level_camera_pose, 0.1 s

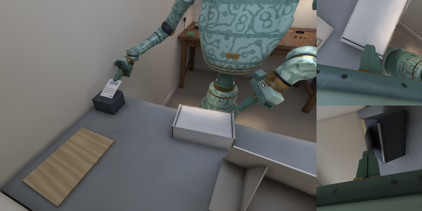R -246 442 762, -38 31 -87, 12 95 29, 0. L 287 389 445, -48 86 15, 8 -13 99, 0. Base. Camera 559, -2 64 77, 100 4 0
R439611441462531413512595529000 L572597361452586515508487599000 B500500500

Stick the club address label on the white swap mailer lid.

R440604442463531412512595528000 L570598361452586515508487599000
